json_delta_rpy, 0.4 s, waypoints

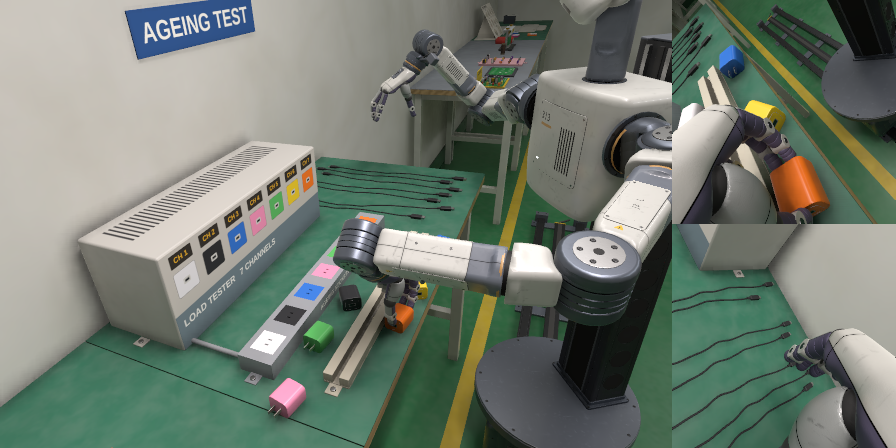R 356 -484 210, 0 0 -100, 100 0 0, 96, tips 15 -12 123, 21 106 124, 4 106 125, -13 107 122, -28 104 102. L 537 200 37, 0 0 -100, 69 72 0, 41, tips 15 -18 125, 23 -74 126, 6 -74 125, -10 -40 59, -21 -40 53. Base. Camera 725 856 608, -10 -87 -49, -99 16 -7

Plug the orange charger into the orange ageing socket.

{"left": {"position": {"x": -0.2, "y": -6.8, "z": 32.9}, "rotation": {"roll": 0.0, "pitch": 0.0, "yaw": 0.2}, "grip": 0.28, "thumb": {"thumb_x": 1.6, "thumb_y": -17.1, "thumb_z": -3.8}, "index": {"index_x": -0.9, "index_y": 9.5, "index_z": -1.5}, "middle": {"middle_x": -0.7, "middle_y": 8.5, "middle_z": -2.3}, "ring": {"ring_x": -1.0, "ring_y": -1.7, "ring_z": -2.3}, "little": {"little_x": 0.1, "little_y": -0.8, "little_z": -1.1}}, "base": {"forward": 0.0, "left": -0.1, "turn_left": 0.0}}
